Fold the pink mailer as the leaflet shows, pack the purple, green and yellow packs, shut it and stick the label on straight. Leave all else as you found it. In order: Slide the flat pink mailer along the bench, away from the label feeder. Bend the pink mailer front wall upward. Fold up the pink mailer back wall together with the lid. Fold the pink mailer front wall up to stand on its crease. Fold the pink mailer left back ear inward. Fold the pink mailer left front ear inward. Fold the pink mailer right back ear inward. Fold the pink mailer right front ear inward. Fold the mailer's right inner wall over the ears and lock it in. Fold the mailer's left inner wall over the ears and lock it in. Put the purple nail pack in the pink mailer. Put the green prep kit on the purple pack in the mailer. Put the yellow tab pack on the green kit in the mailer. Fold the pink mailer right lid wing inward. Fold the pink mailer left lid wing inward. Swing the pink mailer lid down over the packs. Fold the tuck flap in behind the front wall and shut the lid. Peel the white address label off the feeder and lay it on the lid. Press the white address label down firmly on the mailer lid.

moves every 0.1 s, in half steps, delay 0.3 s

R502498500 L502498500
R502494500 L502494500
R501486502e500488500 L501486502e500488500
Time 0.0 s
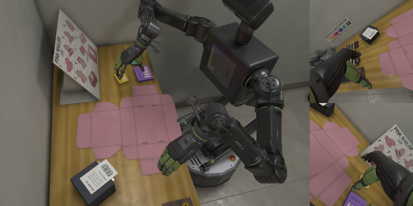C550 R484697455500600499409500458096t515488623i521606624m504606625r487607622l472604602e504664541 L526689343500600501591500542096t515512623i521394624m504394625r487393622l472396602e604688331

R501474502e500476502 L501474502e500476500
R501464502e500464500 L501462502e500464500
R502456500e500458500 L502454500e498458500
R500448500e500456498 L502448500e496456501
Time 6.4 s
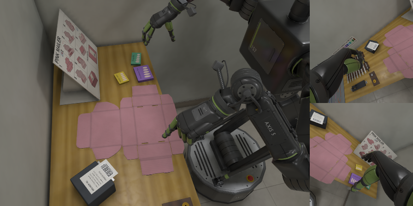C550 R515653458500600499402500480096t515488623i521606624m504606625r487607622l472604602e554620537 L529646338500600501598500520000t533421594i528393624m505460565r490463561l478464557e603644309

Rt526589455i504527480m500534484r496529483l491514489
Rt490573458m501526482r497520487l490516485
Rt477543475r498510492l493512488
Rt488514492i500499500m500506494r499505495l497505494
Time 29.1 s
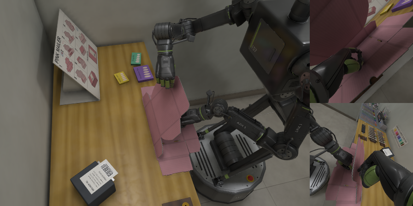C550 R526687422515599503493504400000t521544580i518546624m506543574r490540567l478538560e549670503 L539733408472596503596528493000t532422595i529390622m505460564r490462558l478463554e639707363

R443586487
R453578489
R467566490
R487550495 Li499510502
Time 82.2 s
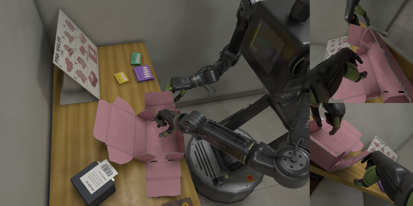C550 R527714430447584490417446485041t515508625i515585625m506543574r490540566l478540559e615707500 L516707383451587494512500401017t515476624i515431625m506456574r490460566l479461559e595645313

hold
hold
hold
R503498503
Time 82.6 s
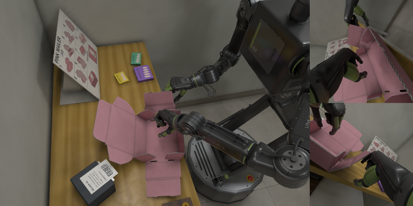C550 R527714430447584490417446485041t515508625i515585625m506543574r490540566l478540559e615707500 L516707383450587495511500401017t515476624i515431625m506456574r490460566l479461559e595645313

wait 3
R505502515 L512494501505484497500
R505508530 L523492499510470492500
R506510538 L528490496510466490500
R503510540 L525490498511464488500
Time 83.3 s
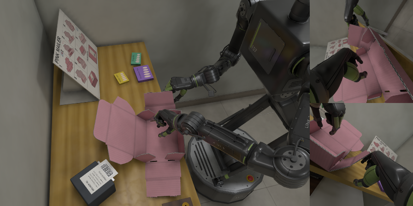C550 R528714430447584490417446485041t515508625i515585625m506543574r490540566l478540559e616707500 L516707383450587495511500401017t515476624i515431625m506456574r490460566l479461559e595645313

R495510548495496503500 L525490498513464489500
R487510557491494504500 L525492498512464491500
R481508563488492506500e500468578 L526492496512464491500
R479506565488490507500e500464578 L523494497512464493500
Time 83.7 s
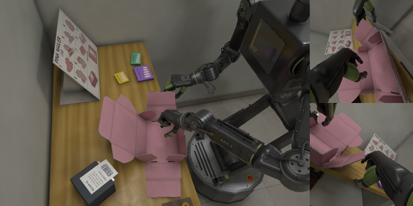C550 R529717437447584490417446485041t515508625i515585625m506543574r490540566l478540559e618705507 L522705382459591490535506406017t515476624i515431625m506456574r490460566l479461559e600646311

R476508566488490507500e505464569 L523494497512464493500
R476510566488490507500e510466556 L525496498514464493500
R477508564486490507500 L524496495515464495500
R478506559488490507500 L524498495513464497500
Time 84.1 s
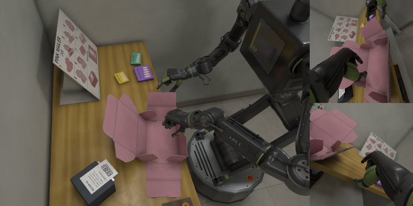C550 R525719450445581479420442484041t515508625i515585625m506543574r490540566l478540559e619699523 L527704381468594489559511420017t515476624i515431625m506456574r490460566l479461559e605649309

R487504538493494504500 L524500495513464497500
R497502514498498501500 L524502495515464499500
R500498500 L524502495515464499500e516516500
L524502495515464499500
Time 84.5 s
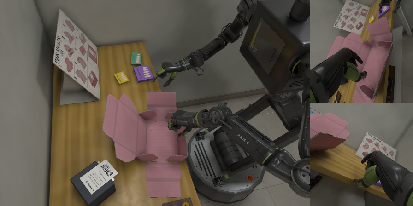C550 R520721463443576467424436484041t515508625i515585625m506543574r490540566l478540559e622692533 L533704380475596492579515441017t515476624i515431625m506456574r490460566l479461559e609654308

L524502495513464499500
L524502495513464499500
L524502495514464501500
L521502497514468501500
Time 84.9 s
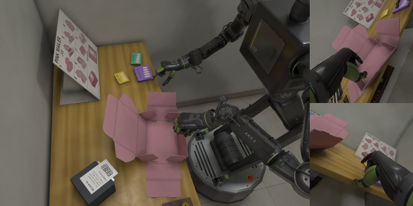C550 R519721465443575466425436484041t515508625i515585625m506543574r490540566l478540559e623692534 L538705379478597496592519466017t515476624i515431625m506456574r490460566l479461559e613658308

L513500499508480500500
hold
L500500500
hold
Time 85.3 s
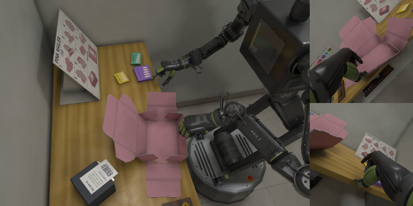C550 R519721465443575466425436484041t515508625i515585625m506543574r490540566l478540559e622692533 L543705378479598501598521494017t515476624i515431625m506456574r490460566l479461559e617662310

hold
hold
hold
L500500498
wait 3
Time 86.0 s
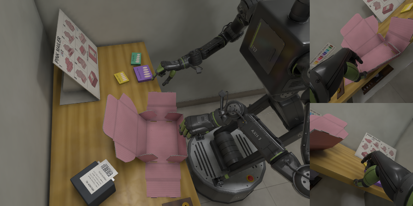C550 R519721465443575466425436484041t515508625i515585625m506543574r490540566l478540559e623692533 L543705378479598501598521497017t515476624i515431625m506456574r490460566l479461559e617663310

L506524501
L509548504
L501550502
L492542500
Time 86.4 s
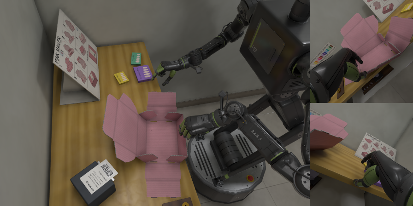C550 R519721465443575466425436484041t515508625i515585625m506543574r490540566l478540559e623692533 L543706378479598501598521497017t515476624i515431625m506456574r490460566l479461559e617663310

L485536501e494512509
L485534501e490510510
L492520500
hold
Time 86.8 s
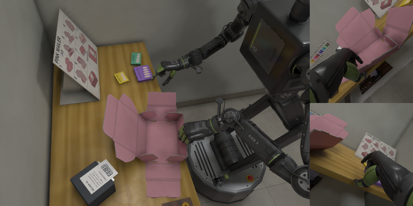C550 R519721465443575466425436484041t515508625i515585625m506543574r490540566l478540559e623692533 L543717378479598501598521497017t515476624i515431625m506456574r490460566l479461559e619667312

hold
Lt500494500i500504500
L500498500
Li500504500
Lt500496500i500505500
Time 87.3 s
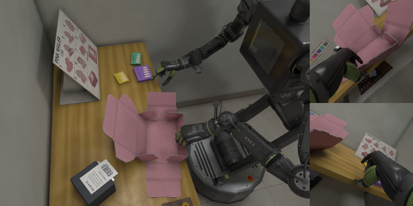C550 R519721465443575466425436484041t515508625i515585625m506543574r490540566l478540559e622692534 L541721378479598501598521497017t515476624i515431625m506456574r490460566l479461559e617669313

Lt500496500
Lt500496500i500505500
Lt500496500i500505500
Lt500496500i500505500
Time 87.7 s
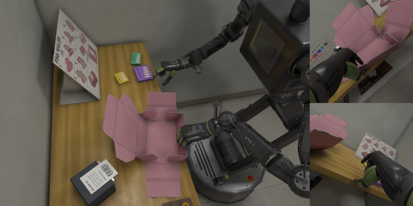C550 R519721465443575466425436484041t515508625i515585625m506543574r490540566l478540559e622692534 L541721378479598501598521497009t515470624i515435625m506456574r490460566l479461559e617669313

Lt500496500i501505500
Lt500496500i501505500
Lt500496500i501505500
Lt500495500i500505500
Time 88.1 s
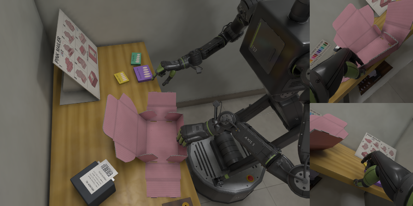C550 R519721465443575466425436484041t515508625i515585625m506543574r490540566l478540559e622692534 L541721378479598501598521497001t515465624i516441626m506456574r490460566l479461559e617669313

Lt501494498i501506498
Lt502481492i503519491m500500498r500500498l500500498
Lt504470484i506529483m500500497r500500497l501500497
Lt504467482i505532480m500500497
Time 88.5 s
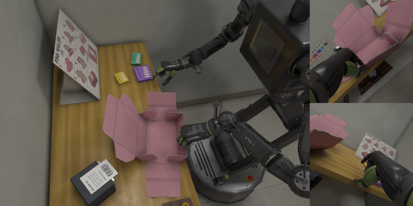C550 R519721465443575466425436484041t515508625i515585625m506543574r490540566l478540559e622692533 L541721379479598501598521497000t515462625i516446626m506456574r490460566l479461559e617669313

Lm500500497r500500497l501499497
Li505531482m500500497r500500497
Lm500500497l500500498
Lm500500497r500500497l500500498
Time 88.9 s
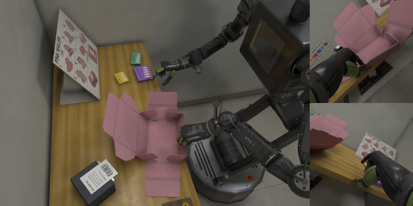C550 R519721465443575466425436484041t515508625i515585625m506543574r490540566l478540559e622692533 L541721378479598501598521497000t516460624i518448625m506456571r490460563l479461557e617669313

hold
Li506532481m500500497r500499497l500499498
hold
Lm500500497l500499498
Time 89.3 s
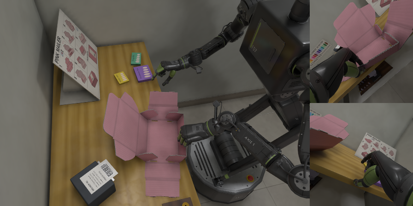C550 R519721465443575466425436484041t515508625i515585625m506543574r490540566l478540559e622692533 L541721379479598501598521497000t515459624i517448625m506456567r490460559l479460554e617669313

Lt505468483m500499498r499499499
hold
L499498504
L496498519499496498500m500499499r500499499l500499500
L491498537499492496500
L489498547501490494500
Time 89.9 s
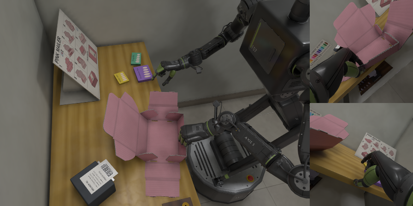C550 R519721465443575466425436484041t515508625i515585625m506543574r490540566l478540559e622692533 L541721379479598501598521497000t515459624i517448625m506455563r490458557l478459551e618669313

L489498549501490494500
L491498547499490494500
L491498547499490494500
L489498547501490494500e459520546
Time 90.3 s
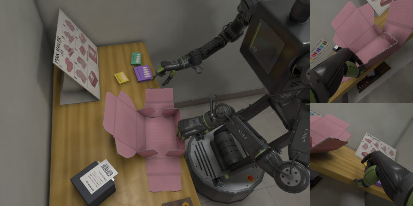C550 R519721465443575466425436484041t515508625i515585625m506543574r490540566l478540559e622692533 L539721386482598500598518503000t515459624i517448625m506454563r490458556l478458551e612674318

L490498545501490494500e461516546
L490498545499490494500e462518549
L492500543499492496500
L496498526500496498500
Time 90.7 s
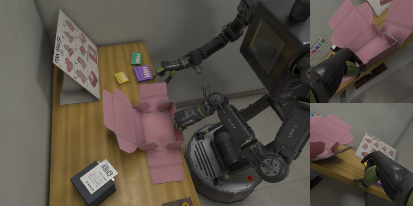C550 R519721465443575466425436484041t515508625i515585625m506543574r490540566l478540559e622692533 L537720397486599499598514511000t515459624i517448625m506454563r490458556l478458551e603680329

L500498508
hold
L500500498
R502498499 L500500498500500498500
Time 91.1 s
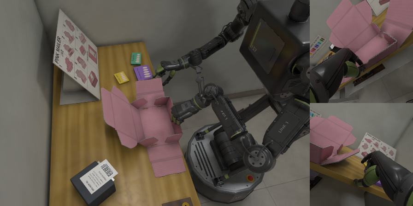C550 R519721465443575466425436484041t515508625i515585625m506543574r490540566l478540559e623692533 L536720404489599498598511516000t515459624i517448625m506454563r490458556l478458551e596683338

R503500495 L497500497502500490500
R507502489500502502500 L493502496502502482500
R507502487 L490504498503502478500
R507502487 L490506498503502478500
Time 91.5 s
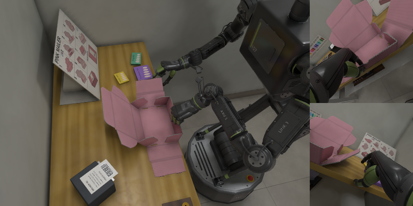C550 R519721465443575466425436484041t515508625i515585625m506543574r490540566l478540559e623692533 L536720404491600499598510516000t515459624i517448625m506454563r490458556l478458551e596683338

R507502487498500500500 L488508497505500479500
R507502487498502501500 L489510495505498479500
R507502489 L489512495503498478500
R507504489 L490514498503500480500
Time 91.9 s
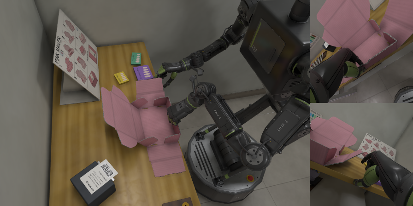C550 R521722462442574466425435485041t515508625i515585625m506543574r490540566l478540559e625694530 L534720404505600501599495515000t515459624i517448625m506454563r490458556l478458551e593681339

L494514499501500488500
Lt506467483i506529483
hold
hold
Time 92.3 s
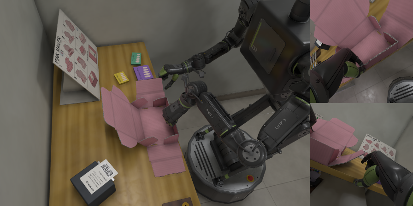C550 R522723460441573466426434486041t515508625i515585625m506543574r490540566l478540559e627696527 L532720403519598504597481516000t515461624i517449625m506454563r490457556l478458551e589680341

hold
hold
R497500497
R495500497
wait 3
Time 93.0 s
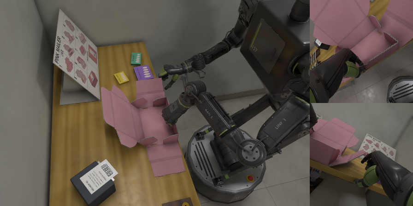C550 R522723459441573466426434486041t515508625i515585625m506543574r490540566l478540559e627696526 L532720403520598503597480516000t515461624i517449625m506454563r490457556l478458551e589680342

R506482481499496504500
R512466464496490507500 L500514498
R512462456496492507500 Lt507466482i506528483
R508464455498496508500
R506468456497498505500e487510487 L502516499
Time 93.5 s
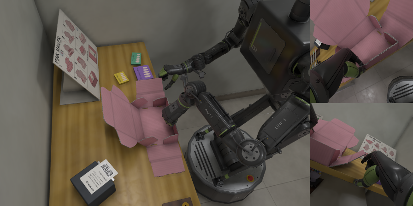C550 R522721458441573465427433485041t515508625i515585625m506543574r490540566l478540559e627696526 L532720403520598503597480516000t515461624i517450625m506454563r490457556l478458551e589680342

R506476458496498501500e479506493
R506480458498498500500e480508487
R504482456
R505484454502500500500
